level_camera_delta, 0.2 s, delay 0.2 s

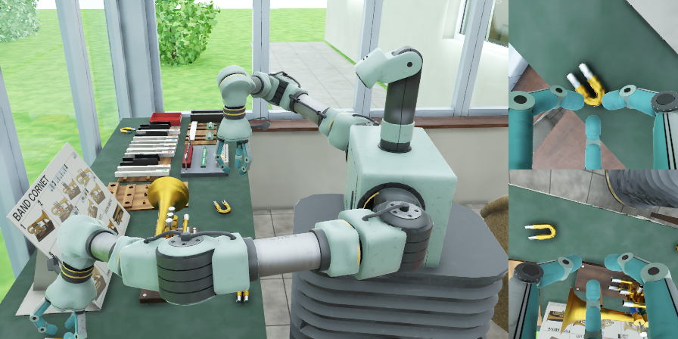R -51 516 1113, 0 100 0, -22 0 -97, 31, tips 0 -24 147, 21 12 147, -20 12 147. L -398 698 678, -31 95 -10, 19 16 97, 24, tips 0 20 133, 17 -10 132, -17 -10 133. Base. Camera 735, 0 43 90, 100 0 0

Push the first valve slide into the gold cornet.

R500500500500500500501t500499500i501500500m500500500 L503528497500501500501t500500500i500500500m500500500
